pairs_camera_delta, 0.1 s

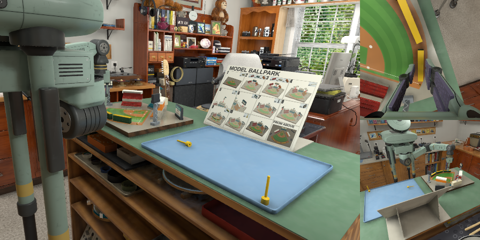R -366 -82 1242, -5 96 28, -95 4 -31, 24. Base. Camera 349, 5 -96 -27

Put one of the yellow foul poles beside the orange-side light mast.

position x=+28 y=-15 z=-32 rotation rx=+0.2 ry=-3.8 rz=-1.1 | base forward=+0 left=+0 turn_left=+0.0
